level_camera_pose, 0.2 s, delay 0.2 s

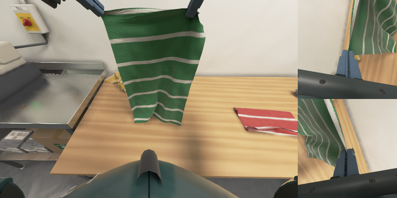R 105 11 332, -5 75 66, 17 -65 74, 3. L -129 10 346, 46 64 62, -6 71 -70, 2. Base. Head 0 43. Camera 1282, 0 68 73, 100 0 0
R526503333495575566517435574003 L468503337546564562494571430002 B500500500 E500500

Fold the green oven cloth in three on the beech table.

R533487331491569571503429570002 L469488335544564563498571429000
